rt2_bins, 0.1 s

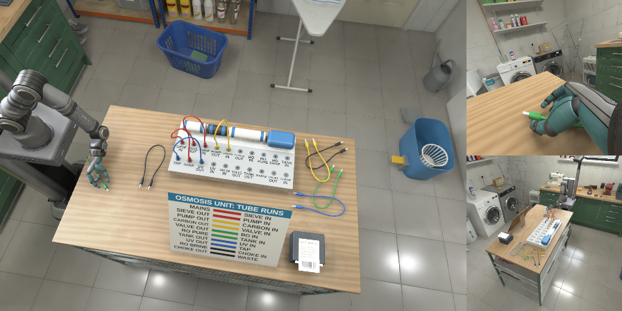R 414 -162 22, 62 -58 -53, -69 -73 0, 18, tips 13 18 104, 12 61 105, 6 37 63. Base. Camera 1009 -535 1191, -5 45 -89, 99 14 2

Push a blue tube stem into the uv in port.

0 128 127 125 128 128 128 198 128 128 128 128 128 128 128 128 128 128 128 128
